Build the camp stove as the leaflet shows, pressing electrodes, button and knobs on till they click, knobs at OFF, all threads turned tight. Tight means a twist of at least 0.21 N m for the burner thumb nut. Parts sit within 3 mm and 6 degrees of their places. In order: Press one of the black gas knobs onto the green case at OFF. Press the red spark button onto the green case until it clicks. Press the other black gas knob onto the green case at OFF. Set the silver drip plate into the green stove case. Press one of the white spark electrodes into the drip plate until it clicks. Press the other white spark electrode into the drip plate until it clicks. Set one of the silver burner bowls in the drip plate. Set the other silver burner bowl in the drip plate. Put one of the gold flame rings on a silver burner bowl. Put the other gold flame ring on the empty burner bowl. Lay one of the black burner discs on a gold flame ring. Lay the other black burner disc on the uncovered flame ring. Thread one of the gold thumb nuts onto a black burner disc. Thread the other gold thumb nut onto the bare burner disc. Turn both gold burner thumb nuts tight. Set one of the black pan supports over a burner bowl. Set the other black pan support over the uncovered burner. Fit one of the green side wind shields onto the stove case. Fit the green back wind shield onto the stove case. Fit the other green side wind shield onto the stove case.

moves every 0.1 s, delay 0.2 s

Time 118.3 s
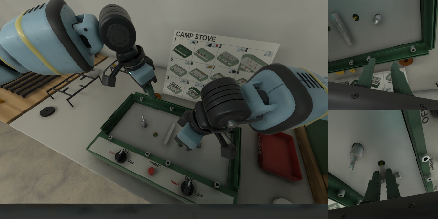C549 R511595302474596514438495422012e602545296 L485576337521597515441500581032e403532299 E500549

hold
R500506499
R500511500
R499511500
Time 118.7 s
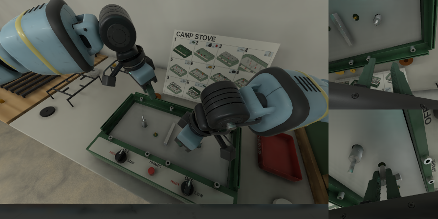C549 R512596302474596515438495422012e602546295 L485575337521597515441500581032e403532299 E500549

R499509500
R498511500
R498514501
hold
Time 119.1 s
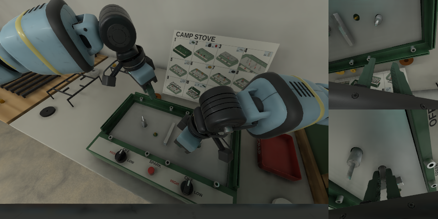C549 R511599302474595515438496422012e602548296 L485575337520597515441500581032e403532300 E500549

hold
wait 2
R499507500
R500502499
R500499499
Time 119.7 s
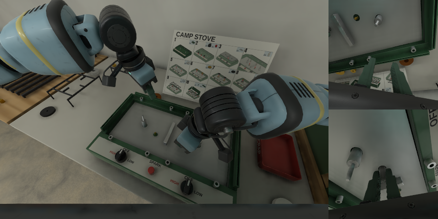C549 R511599302474595516438496422012e602548296 L485576337520597515441500581032e403532300 E500549

R500498499
R500497499
hold
hold
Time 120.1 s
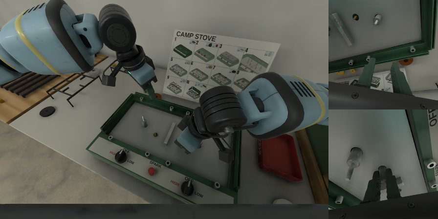C549 R512599302474596515438496422012e602548295 L485575337521597515441500581032e403532299 E500549

R500497499500500500518
hold
hold
R500501500499500500500
R500494501
